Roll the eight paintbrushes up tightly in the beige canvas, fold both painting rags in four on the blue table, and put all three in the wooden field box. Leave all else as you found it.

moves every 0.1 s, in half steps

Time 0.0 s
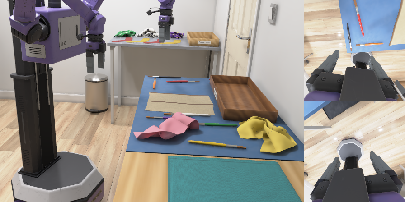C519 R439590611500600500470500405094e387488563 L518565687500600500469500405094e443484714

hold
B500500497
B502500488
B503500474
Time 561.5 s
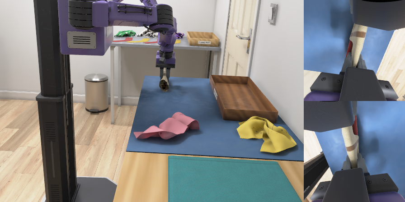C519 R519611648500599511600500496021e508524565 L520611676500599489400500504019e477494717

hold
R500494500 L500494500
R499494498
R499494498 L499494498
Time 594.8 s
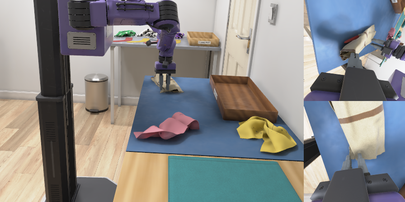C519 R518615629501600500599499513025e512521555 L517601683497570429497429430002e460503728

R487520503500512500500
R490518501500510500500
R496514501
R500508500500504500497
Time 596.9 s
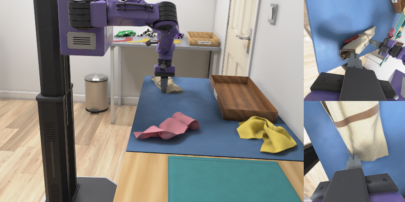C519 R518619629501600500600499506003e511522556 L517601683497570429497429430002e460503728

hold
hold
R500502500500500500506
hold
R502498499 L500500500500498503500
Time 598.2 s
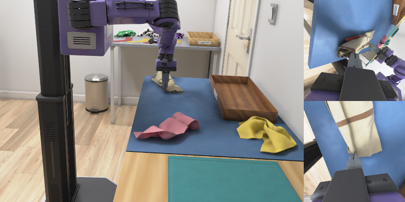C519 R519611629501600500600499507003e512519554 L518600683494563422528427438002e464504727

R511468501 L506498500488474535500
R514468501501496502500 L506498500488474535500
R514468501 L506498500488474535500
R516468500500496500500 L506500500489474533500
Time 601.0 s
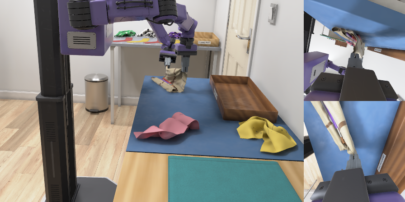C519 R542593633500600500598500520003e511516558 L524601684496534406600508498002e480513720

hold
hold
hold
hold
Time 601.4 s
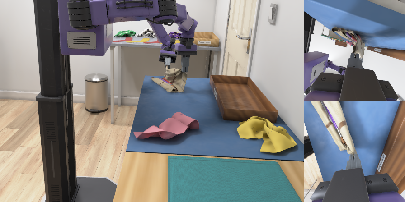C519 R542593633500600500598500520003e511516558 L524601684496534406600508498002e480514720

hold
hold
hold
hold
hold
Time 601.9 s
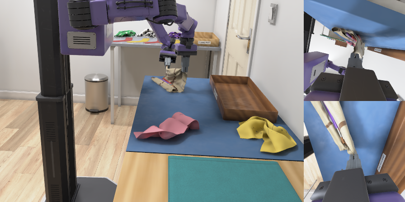C519 R542593633500600500598500520003e511516558 L524601684496534406600508498002e480514720

hold
hold
hold
hold
L500500500500500500510
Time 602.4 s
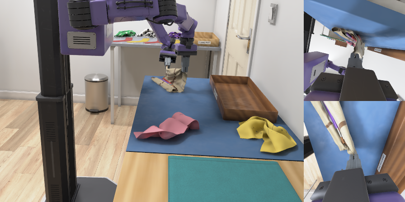C519 R542593633500600500598500520003e511516558 L524601684496534406600508498002e480514720

hold
hold
hold
hold
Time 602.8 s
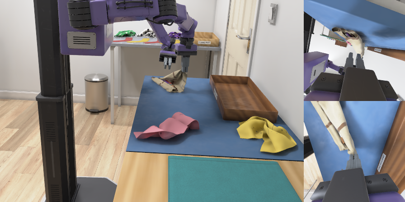C519 R542593633500600500598500520003e511516558 L524601684496534406600508498012e480514720

L502496499
R503500500 L503494497498498504500
R507500499 L506488498497498508500
R510502499 L510482496493496514500
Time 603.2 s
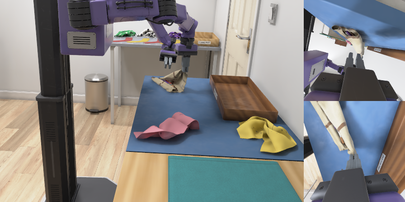C519 R543593633500600500598500520003e510516558 L525599684496533406599511499012e480513720

R513504499 L514478495490496516500
R516504500 L518476493489494520500
R517504498 L520478493487494522500
R517504498 L522480494487494522500
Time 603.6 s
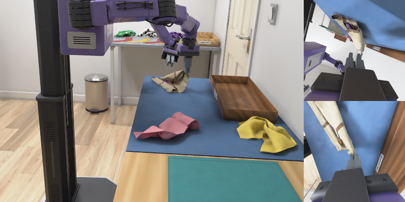C519 R545594633500600500598500520003e510517559 L528596683495526403597523501012e482515719

R517504498 L523484496488494523500
R517504501502502499500e500514506 L524488495491494523500
R517506501500502497500 L524492495494494524500
R517506501500502494500 L527494495497494524500
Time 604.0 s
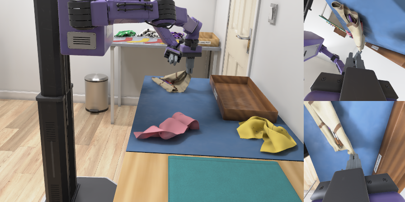C519 R548595633501600500598499519003e510519560 L532594682495520402593536503012e484518718

R518506500500502494500 L527496495498494525500
R517506498500502494500 L530496495498496525500
R517508498499504496500 L529498496498496525500
R516508500 L530498495498496523500
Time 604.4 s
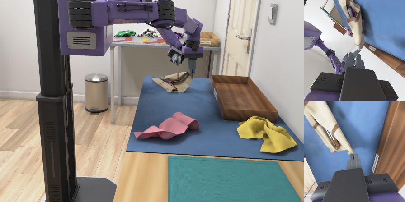C519 R551596633504600500598496517003e510520561 L537593682495518402587549505012e487520716

R514506501500502497500 L526500496499496520500
R508504501500502497500 L519498497499496514500
R506502500 L511500498
hold
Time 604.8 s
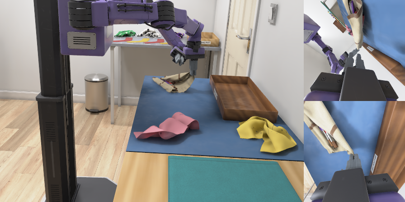C519 R553596633505600499599495516003e509521563 L540593681495517402582556506012e489523714

hold
hold
hold
L500498503500502497500
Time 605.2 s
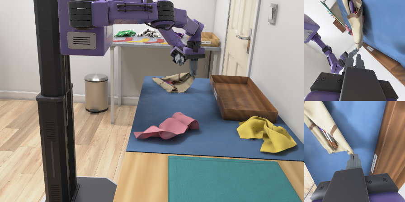C519 R553597633505600499599495516003e509521563 L540593681495517402583556506012e489523714

L500498503501504492500
L498498504502506485503
L498500504503510479500
L495500507503512473500
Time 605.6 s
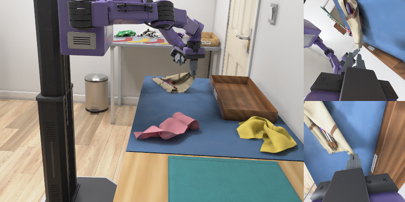C519 R553597633505600499599495516003e509521563 L540593682494519402587550504015e489523714

L494502508504516468500
L489502509504516465500
L486500512504518462500
L484502512506518461503
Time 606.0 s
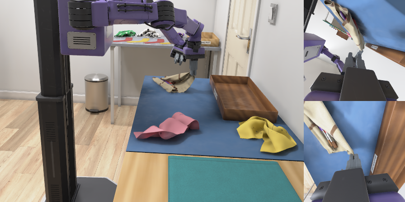C519 R553597633505600499599495516003e509521563 L539593684489523403595532497015e489522714

L481502511506518461500
L479502510506518461500
L477502510506520461500
L475502511506520461503
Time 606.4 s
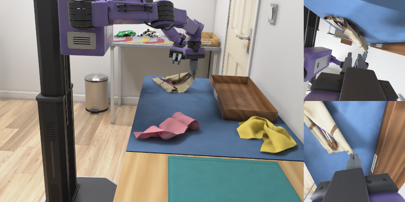C519 R553597633505600499599495516003e509521563 L535594686484530406599507485021e488519715

L472504511506520461500
L471504509504518459500
L471506509504518459500
L470506508504518459503
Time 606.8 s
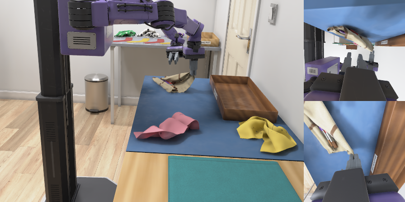C519 R553597633505600499599495516003e509521563 L530595687482537409595484475024e485515717

L468506509506520461500
L470504508506520461500
L470506508506520461500e472472514
L470506505506518461503
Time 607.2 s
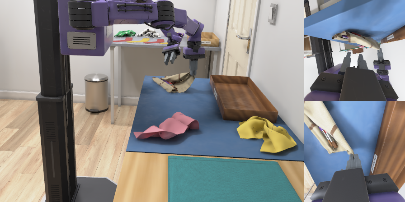C519 R553596633505600499599495516003e509521563 L525596689482544412586463464027e480511720

L468506506506518461500
L470506505506518461500
L473506505504520459500
L473508505506520461503
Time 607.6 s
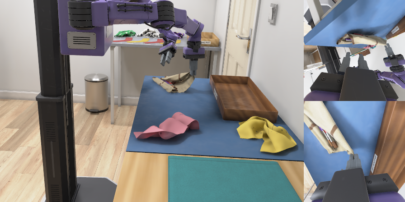C519 R553597633505600499599495516003e509521563 L520597690484551416570446454030e474508723

L474508504506520461500
L476508503506518461500
L477508501504518459500
L479510500504518459500
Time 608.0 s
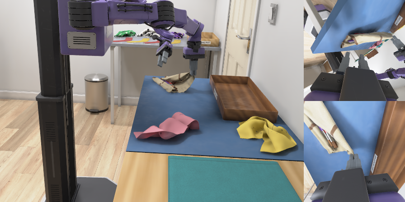C519 R553597633505600500599495516003e509521563 L516598690488557419550433445030e466506727

L483510499506518461500
L487510498506518461503
L490508498505518464500
L492508497505516469500
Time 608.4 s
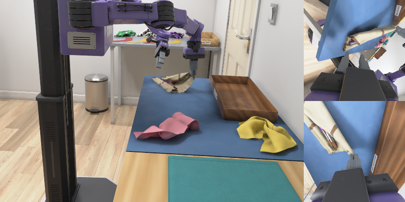C519 R553597633505600499599495516003e509521563 L514600690493562422528426439033e459507729

L495506497505512475500
L497506497503510479500
L499502498501506486500
L499502498501504492500
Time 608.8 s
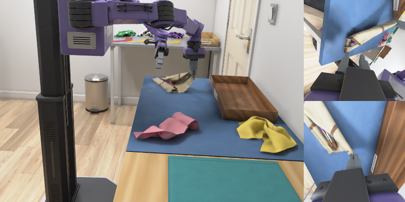C519 R553596633505600499599495516003e509521563 L513601690496564423516425436033e456507730

hold
hold
hold
hold
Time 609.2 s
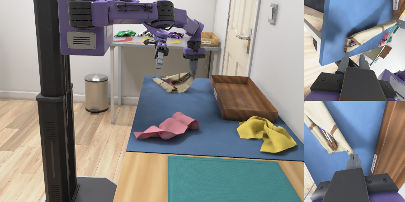C519 R553596633505600499599495516003e509521563 L513601690496564423515425436033e455507730

hold
hold
L500498497504500499500
L500498494510498499503
L501496486521498500500
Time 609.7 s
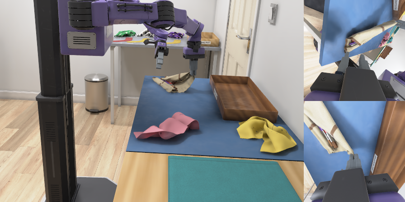C519 R553597633505600499599495516003e509521563 L513601689497566425515426435036e456505729

L503496479530496501500
L505496472538494501500
L508498467541492501500
L510502462541492501500
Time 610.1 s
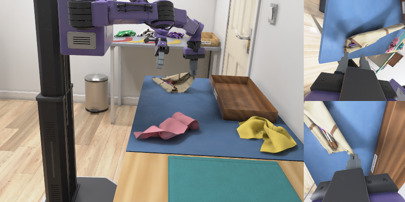C519 R553597633505600499599495516003e509521563 L514601685498579439518440422036e460494725

L510506460541492501503
L511510458543492500500
L514512458543492500500
L514514458543492500500
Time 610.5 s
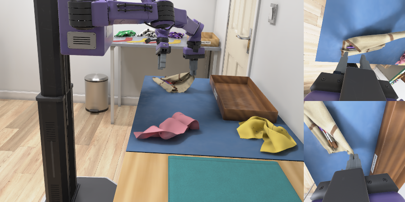C519 R553597633505600499599495516003e509521563 L516602679500592460523461411039e472481712

L514518458543492500503
L513520460543492500500
L511522464540492500500
L507516475527496500500
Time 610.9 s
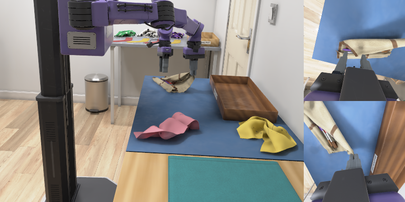C519 R553597633505600499599495516003e509521563 L519605672500599484527484405042e488473689

L504510486514498501500
hold
hold
hold
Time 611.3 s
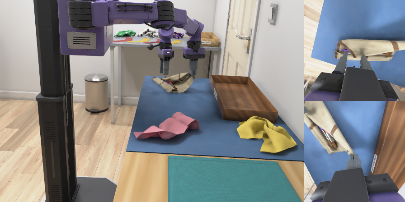C519 R553596633505600499599495516003e509521563 L519607670500600490528491405042e491473681

L500498500
hold
L500502497502500499500
L502510496506500500500
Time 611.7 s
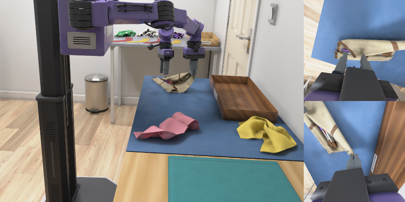C519 R553596633505600500599495516003e509521563 L519607670500600490528491405042e491473681

L502518493508498501500
L505522490511498501500
L505524488513498499503
L505522488513498499500
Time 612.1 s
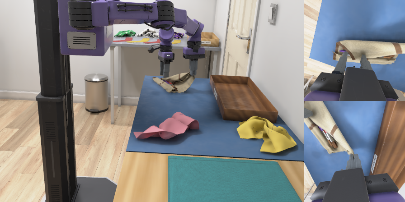C519 R553597633505600499599495516003e509521563 L520610669500600496529496404045e496475673

L502518490
hold
hold
hold
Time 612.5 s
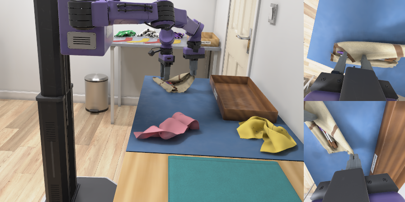C519 R553596633505600500599495516003e509521563 L520612668500600500530500405045e498476668

hold
hold
hold
hold
L500500500500500500496
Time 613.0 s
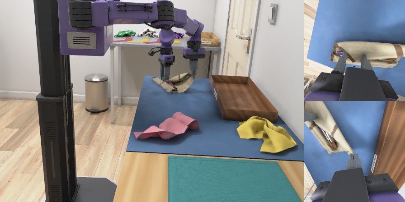C519 R553596633505600500599495516003e509521563 L520612668500600500530500405044e498476668

L500502500
L500502500500500500496
hold
L500500500500500500496
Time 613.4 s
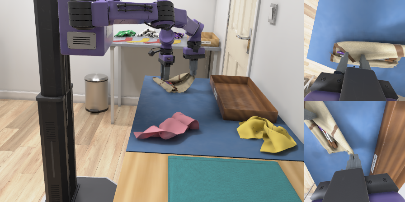C519 R553597633505600500599495516003e509521563 L520613668500600500530500405033e498477668

hold
L500500500500500500497
hold
L500500500500500500496
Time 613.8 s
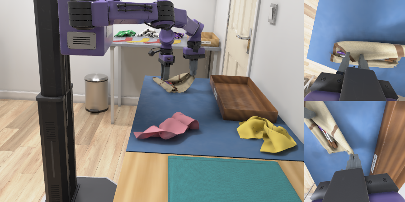C519 R553596633505600499599495516003e509521563 L520613668500600500530500405026e498477668

hold
L500498500500500500496
hold
hold
hold
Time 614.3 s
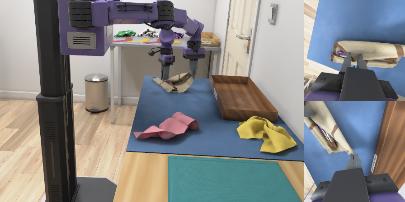C519 R553596633505600499599495516003e509521563 L520613668500600500530500405022e498477668

L500500500500500500496
hold
L500500500500500500496
hold
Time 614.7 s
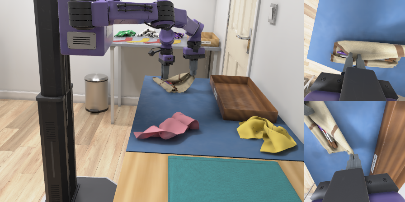C519 R553596633505600499599495516003e509521563 L520613668500600500530500405014e498477668

L499500498500500500496
hold
hold
hold
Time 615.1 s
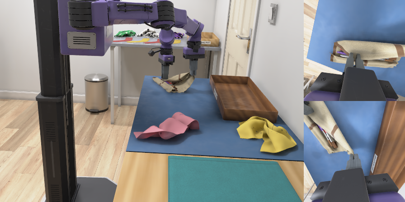C519 R553596633505600499599495516003e509521563 L520613668500600500530500405010e498477668

L500500500500500500497
hold
L500500500500500500497
hold
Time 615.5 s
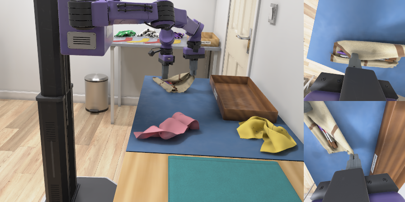C519 R553596633505600499599495516003e509521563 L520613668500600499530500405000e498477668

hold
hold
hold
hold
L500498500
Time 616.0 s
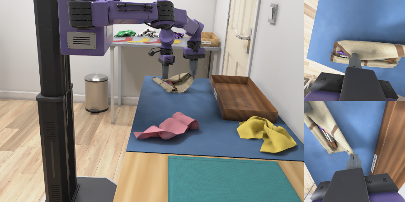C519 R553596633505600500599495516003e509521563 L520613668500600499530500405000e498477668

L500494500
L504486502
L505480503
L508472506
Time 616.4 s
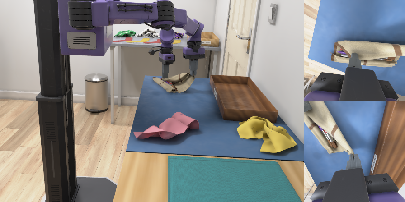C519 R553597633505600499599495516003e509521563 L521611668500600499530500405000e497475668

L509466511
L509468511
L507480508
hold
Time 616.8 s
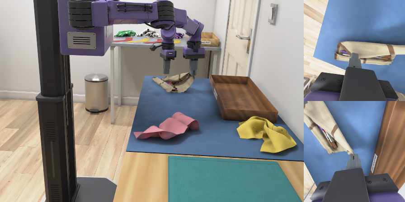C519 R553596633505600500599495516003e509521563 L522606670500600499530499405000e494472670

hold
hold
hold
L499500498502500499527
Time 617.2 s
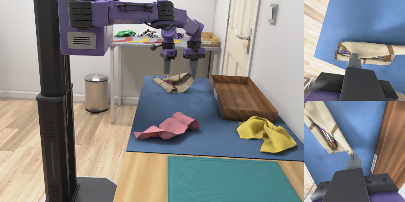C519 R553597633505600500599495516003e509521563 L522606670500600499530500405000e494472670

L499502498500498500540
L495504497500498500540
L493508495500498500540
L493510495500498500534
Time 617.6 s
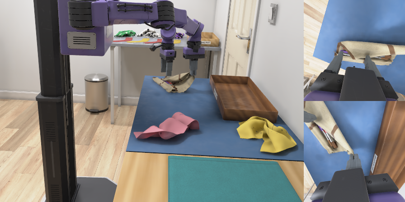C519 R553597633505600499599495516003e509521563 L522607669500600500531500405074e494472669

L495512494
L495514494500498500500
L495514494
L496514495500498500500
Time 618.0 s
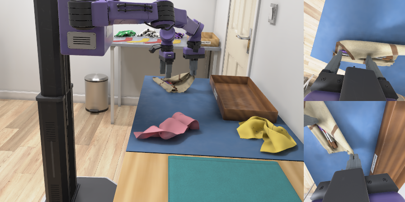C519 R553597633505600499599495516003e509521563 L521609668500600500532500405074e496474668

L496514495
L496514498
L496516498
L499514498500498500500
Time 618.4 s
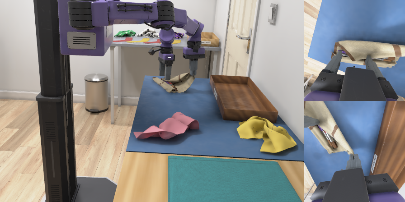C519 R553596633505600500599495516003e509521563 L520612668500600500532500405074e497475668

L499514498
L499512498
L499508498
hold
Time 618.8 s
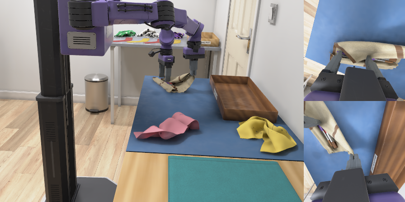C519 R553597633505600500599495516003e509521563 L520613668500600500533500406074e498477668

hold
hold
hold
hold
